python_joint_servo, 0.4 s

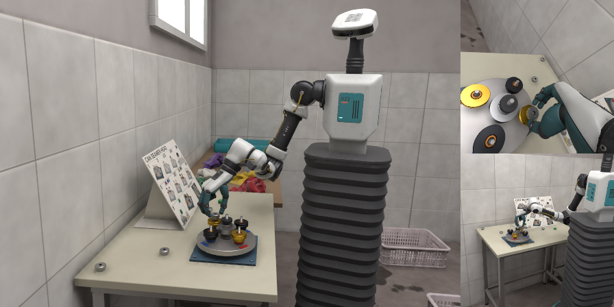R joints 4 21 110 -4 -88 44, 434 -387 958, -1 0 -100, 75 -66 -1, 31, tips 15 24 124, 24 70 125, 6 70 125, -10 42 56, -22 41 51. Torso joints 450. Base. Camera 1445 43 1379, -92 -35 -20, -36 93 2
arm.servo_j([0.072, 0.365, 1.925, -0.071, -1.528, 0.764])
arm.gripper.move(0.031)
arm.move_thumb(0.015, 0.024, 0.124)
arm.move_index(0.024, 0.070, 0.125)
arm.move_middle(0.006, 0.070, 0.125)
arm.move_ring(-0.010, 0.042, 0.056)
arm.move_little(-0.022, 0.041, 0.051)
torso.move(0.450)
base.move(0.000, 0.000, 0.000)

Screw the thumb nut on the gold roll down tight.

arm.servo_j([-0.083, 0.793, 1.975, 0.704, -1.133, 0.169])
arm.gripper.move(0.034)
arm.move_thumb(0.014, 0.022, 0.124)
arm.move_index(0.024, 0.071, 0.125)
arm.move_middle(0.006, 0.071, 0.125)
arm.move_ring(-0.009, 0.039, 0.062)
arm.move_little(-0.021, 0.039, 0.057)
